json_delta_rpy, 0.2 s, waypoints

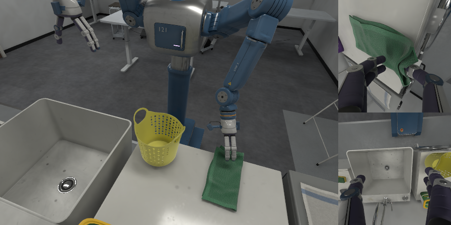R 547 -225 392, 0 0 -100, 0 100 0, 126, tips 0 -75 146, 12 74 147, -12 74 147. L 557 387 41, 49 27 -83, -85 -5 -52, 38, tips 0 28 146, 12 -27 147, -12 -27 147. Camera 1067 277 650, -72 -21 -66, -31 95 4

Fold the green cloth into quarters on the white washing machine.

{"right": {"position": {"x": 0.1, "y": 0.1, "z": 0.0}, "rotation": {"roll": 0.0, "pitch": -0.1, "yaw": 0.0}}, "left": {"position": {"x": -2.1, "y": -0.5, "z": -0.7}, "grip": 0.23, "thumb": {"thumb_x": 0.0, "thumb_y": -5.0, "thumb_z": 0.0}, "index": {"index_x": 0.0, "index_y": 5.0, "index_z": 0.0}, "middle": {"middle_x": 0.0, "middle_y": 5.0, "middle_z": 0.0}}}
